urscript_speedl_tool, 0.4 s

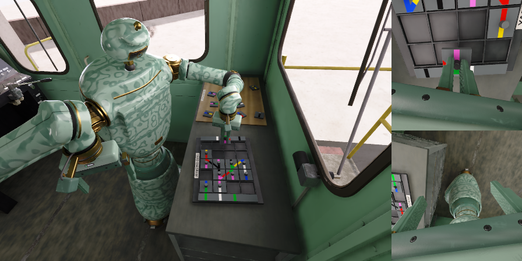R -247 412 250, 0 100 1, -96 0 -28, 110. L 102 585 561, 0 100 -1, -94 0 34, 11. Base. Camera 662, -3 69 72, 100 5 0

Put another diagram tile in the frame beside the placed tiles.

speedl(in_tool([0.000, 0.000, 0.000, 0.00, 0.00, 0.00]), a=5) # right
rq_move(0) # right
speedl(in_tool([0.122, 0.036, 0.048, -0.01, -0.01, -0.13]), a=5) # left
rq_move(255) # left
set_base([0.000, 0.000, 0.000])
